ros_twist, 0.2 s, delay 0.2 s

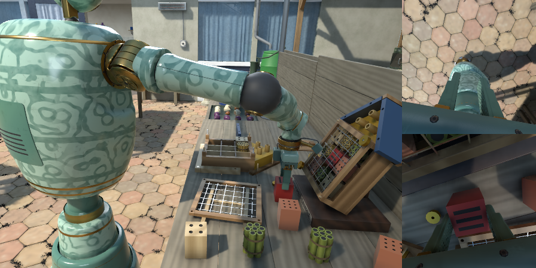R 368 -563 68, -1 0 -100, -92 -38 1, 52. L 343 330 161, 0 -1 -100, 54 -84 1, 29. Base. Camera -442 -749 514, 79 50 -34, 54 -84 1

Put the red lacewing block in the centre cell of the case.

right_twist: {linear: {x: 0.003, y: 0.003, z: 0.169}, angular: {x: 0.00, y: 0.00, z: 0.00}}
right_gripper: {position: 0.042}
left_twist: {linear: {x: 0.000, y: 0.000, z: 0.000}, angular: {x: 0.00, y: 0.00, z: 0.00}}
left_gripper: {position: 0.029}
cmd_vel: {linear: {x: 0.000, y: 0.000}, angular: {z: 0.00}}
